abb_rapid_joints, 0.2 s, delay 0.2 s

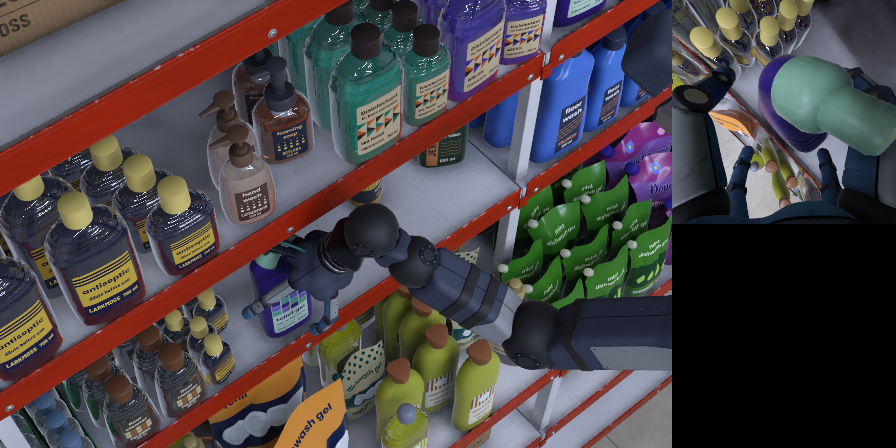R joints -31 49 79 0 -95 117, 553 332 1253, 46 28 -84, 14 -96 -24, 143, tips 0 -78 147, 75 0 147, 0 82 147, -74 0 147. Torso joints 601. Base. Camera -199 760 2628, 47 -33 -82, -61 -79 -4
MoveAbsJ [-31.0,48.5,78.8,-0.5,-95.0,116.8], vmax, fine, tool0;
g_MoveTo 143.4;
Set_thumb [0.0,-77.6,146.8];
Set_index [74.7,0.0,146.5];
Set_middle [0.0,81.8,146.8];
Set_ring [-74.4,0.4,147.1];
Set_torso [601.4];
Set_base [0.0,0.0,0.0];

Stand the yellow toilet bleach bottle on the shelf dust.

g_MoveTo 150.1;
Set_thumb [0.0,-85.8,146.8];
Set_index [84.8,0.0,146.6];
Set_middle [-0.1,86.1,146.9];
Set_ring [-86.4,0.4,147.1];
Set_base [0.0,-0.1,0.0];
